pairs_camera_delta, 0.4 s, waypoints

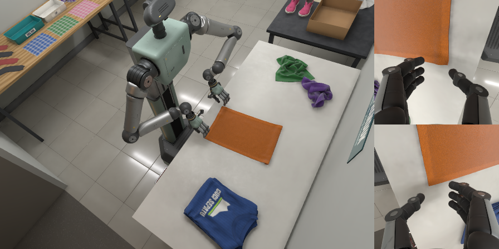R 98 52 1605, 46 64 62, 69 18 -70, 49, tips 0 -34 145, 23 33 146, 0 33 147, -23 33 146. L 248 -164 1721, 46 69 55, -67 -14 73, 50, tips 0 35 145, 23 -33 146, 0 -33 146, -23 -34 146. Base. Camera 2266, -14 -52 -84

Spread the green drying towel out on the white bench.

R: position x=+65 y=+0 z=-109 rotation rx=-1.7 ry=+1.0 rz=-0.9 grip=+1 thumb thumb_x=+0 thumb_y=+0 thumb_z=+0 index index_x=+0 index_y=+0 index_z=+0 middle middle_x=+0 middle_y=+1 middle_z=+0 ring ring_x=+0 ring_y=+0 ring_z=+0 | L: position x=+95 y=-34 z=-91 rotation rx=+0.7 ry=+3.5 rz=-0.1 grip=-1 thumb thumb_x=+0 thumb_y=+0 thumb_z=+0 index index_x=+0 index_y=+0 index_z=+0 middle middle_x=+0 middle_y=+1 middle_z=+0 ring ring_x=+0 ring_y=+1 ring_z=+0 | base forward=+0 left=+0 turn_left=+0.0
